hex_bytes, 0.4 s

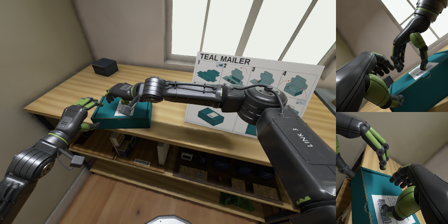R -209 363 414, -40 89 21, -78 -45 43, 55, tips 14 14 124, 21 84 125, 4 84 125, -13 85 122, -28 87 109. L -268 358 358, 20 60 78, -16 80 -57, 60, tips 15 -9 124, 21 -84 125, 4 -84 125, -12 -85 122, -27 -87 109. Base. Camera 1320, 0 69 72, 100 0 0

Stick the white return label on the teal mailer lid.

7FE87373580080080055F8017D180D8008008008008008008008008008008008007D285396877684683B5F1800800800800800800800800800800800800800800800800800800
